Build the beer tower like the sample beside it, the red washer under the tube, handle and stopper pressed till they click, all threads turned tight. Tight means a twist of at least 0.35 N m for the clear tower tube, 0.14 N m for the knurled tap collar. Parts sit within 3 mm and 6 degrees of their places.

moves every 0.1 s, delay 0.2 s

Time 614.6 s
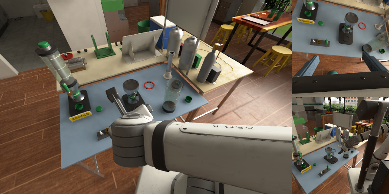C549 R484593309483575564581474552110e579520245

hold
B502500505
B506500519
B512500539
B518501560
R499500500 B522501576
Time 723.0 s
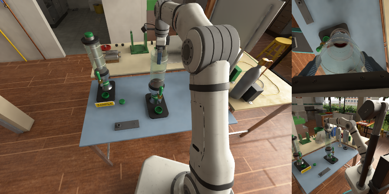C549 R518597409500600501509499600099e534535317

hold
hold
hold
hold
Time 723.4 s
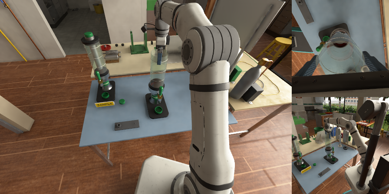C549 R518597409500600501508499600110e534535317

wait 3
R500493500
R500485499
R500475499
R502470499500500500460
R508473498500502501460
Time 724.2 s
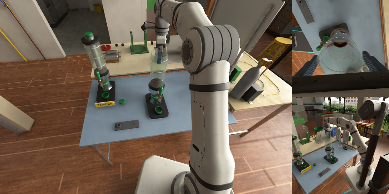C549 R518593409500600501508499600110e534535317

R516481495500504502460
R532490492500508503460
R545498490501512504460
R553506491501514505460
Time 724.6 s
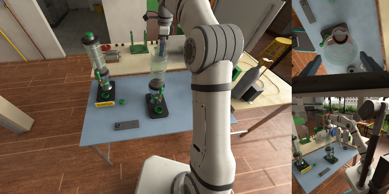C549 R522583408498600501511499599089e537533315

R554512492501515506460
R553519495502516506460
R552524497503516507460
R550527499504516507464
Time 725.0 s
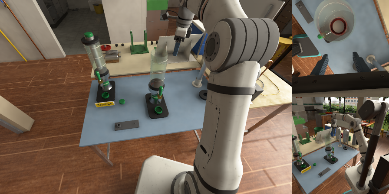C549 R544586405491599504532499595053e548528309

R548530502504516508500
R545533504505516508500
R544536505506517508500
R542537506507517508500
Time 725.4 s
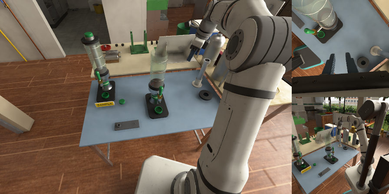C549 R564598405481597512553500585017e557529308

R540538507508516509500
R539541508508516508500
R538542509509516507500
R536543510509515507500
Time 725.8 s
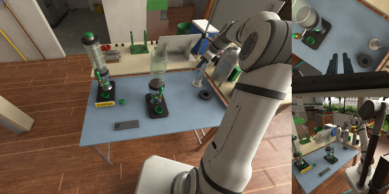C549 R582614408474592527572500570012e566532310

R535544511510514507500
R534546511510514506500
R532546511509513504500
R530547511509512503500
